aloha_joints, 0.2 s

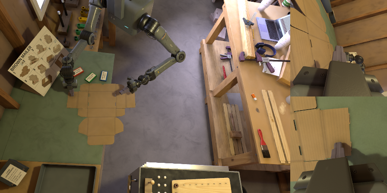R joints 48 -15 -7 51 -29 -78 1, 694 27 880, 29 26 -92, 68 -73 1, 0. L joints -32 48 1 121 11 5 105, 483 327 959, 95 -30 3, -16 -40 90, 0. Torso joints 389. Base. Camera 1013 680 2238, -43 -14 -89, -57 81 15
[-0.560, 0.835, 0.009, 2.118, 0.185, 0.084, 1.840, 0.00, 0.838, -0.258, -0.117, 0.886, -0.513, -1.365, 0.023, 0.00, 0.389, 0.000, 0.000, 0.000]

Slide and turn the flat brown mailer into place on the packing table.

[-0.535, 0.898, 0.117, 1.940, 0.048, 0.277, 2.242, 0.00, 0.832, -0.276, -0.103, 0.943, -0.527, -1.409, 0.041, 0.43, 0.389, 0.000, 0.000, 0.000]
